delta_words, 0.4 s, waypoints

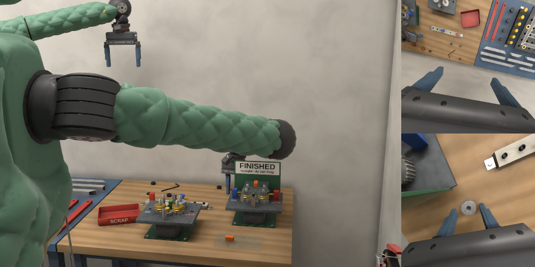R 119 677 1647, -6 99 -16, -93 0 37, 50. L -304 179 1759, 0 100 0, -98 0 19, 110. Base. Camera 718, -1 26 97, 100 3 0

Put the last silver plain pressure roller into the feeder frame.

R down 23 tipaway 0 L right 0 B500500500
